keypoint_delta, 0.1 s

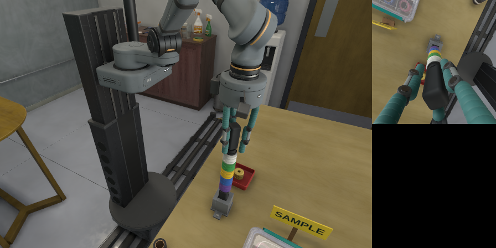R 127 381 456, 0 100 0, -84 0 -55, 37. Camera 654, 0 57 82, 100 0 0

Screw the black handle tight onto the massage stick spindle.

R500500501512500505490500491
